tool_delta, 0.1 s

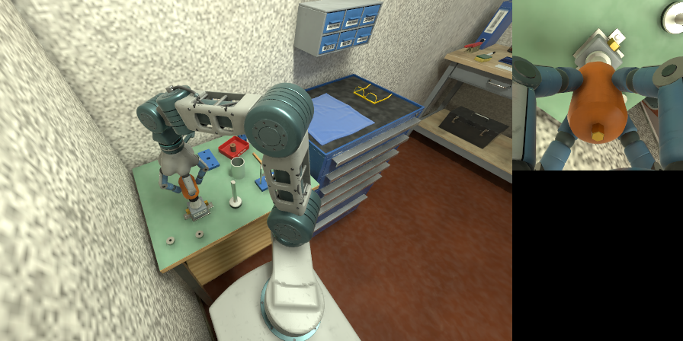R -218 523 410, 0 100 0, 52 0 -85, 45, tips 0 -32 156, 32 0 156, 0 31 156, -32 0 156. Base. Camera 1533, 0 74 67, 100 0 0

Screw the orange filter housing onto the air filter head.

R500501526500500498486t500520491i466500482m500467482r534500482 B500500500
